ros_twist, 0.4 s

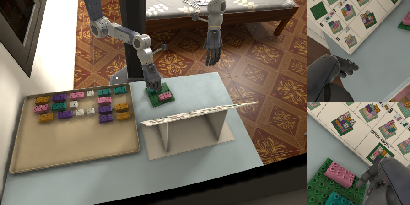R 460 133 56, 7 7 -99, 93 35 10, 23, tips 14 20 124, 15 72 125, 6 44 71, -10 41 62, -21 39 56. L 303 411 132, 0 0 -100, -100 0 0, 96, tips 15 12 123, 21 -106 124, 4 -106 125, -12 -107 122, -28 -104 102. Base. Camera 1063 81 836, -55 4 -84, 2 100 4

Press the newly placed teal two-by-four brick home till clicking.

right_twist: {linear: {x: 0.019, y: 0.016, z: -0.027}, angular: {x: 0.36, y: 0.03, z: 0.06}}
right_gripper: {position: 0.023}
right_thumb: {thumb_x: 0.000, thumb_y: 0.000, thumb_z: 0.000}
right_index: {index_x: 0.000, index_y: 0.000, index_z: 0.000}
right_middle: {middle_x: 0.000, middle_y: 0.000, middle_z: 0.003}
right_ring: {ring_x: 0.000, ring_y: -0.002, ring_z: 0.003}
right_little: {little_x: -0.001, little_y: 0.001, little_z: 0.003}
left_twist: {linear: {x: 0.000, y: 0.000, z: 0.000}, angular: {x: 0.00, y: 0.00, z: 0.00}}
left_gripper: {position: 0.096}
left_thumb: {thumb_x: 0.000, thumb_y: 0.000, thumb_z: 0.000}
left_index: {index_x: 0.000, index_y: 0.000, index_z: 0.000}
left_middle: {middle_x: 0.000, middle_y: 0.000, middle_z: 0.000}
left_ring: {ring_x: 0.000, ring_y: 0.000, ring_z: 0.000}
left_little: {little_x: 0.000, little_y: 0.000, little_z: 0.000}
cmd_vel: {linear: {x: 0.000, y: 0.000}, angular: {z: 0.000}}
